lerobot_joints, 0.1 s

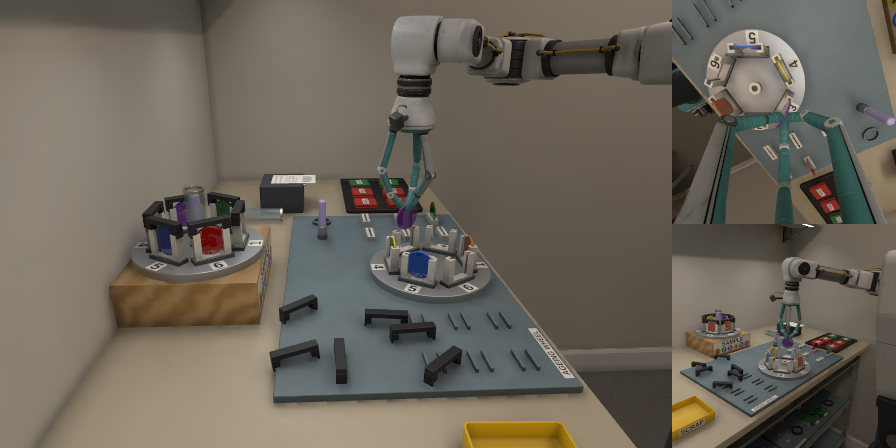R joints 85 57 -77 119 88 -97 119, 531 -252 124, 0 0 -100, 53 -85 0, 0, tips 0 -7 198, 4 3 199, -4 3 199. Torso joints 318. Base. Camera 679 570 414, -2 -93 -37, -100 2 0
{"j1.pos": 84.6, "j2.pos": 57.4, "j3.pos": -77.4, "j4.pos": 119.2, "j5.pos": 87.9, "j6.pos": -96.8, "j7.pos": 119.3, "grip.pos": 0, "thumb_x.pos": 0.0, "thumb_y.pos": -7.2, "thumb_z.pos": 198.4, "index_x.pos": 3.8, "index_y.pos": 3.1, "index_z.pos": 199.0, "middle_x.pos": -3.9, "middle_y.pos": 3.1, "middle_z.pos": 199.2, "t1.pos": 318.2, "forward.pos": 0.0, "left.pos": 0.0, "turn_left.pos": 0.0}

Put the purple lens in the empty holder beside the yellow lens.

{"j1.pos": 84.1, "j2.pos": 57.5, "j3.pos": -77.7, "j4.pos": 119.3, "j5.pos": 87.1, "j6.pos": -96.4, "j7.pos": 119.2, "grip.pos": 15, "thumb_x.pos": 0.0, "thumb_y.pos": 12.4, "thumb_z.pos": 190.4, "index_x.pos": -19.8, "index_y.pos": -11.6, "index_z.pos": 186.4, "middle_x.pos": 19.7, "middle_y.pos": -11.6, "middle_z.pos": 186.6, "t1.pos": 318.2, "forward.pos": 0.0, "left.pos": 0.1, "turn_left.pos": 0.0}
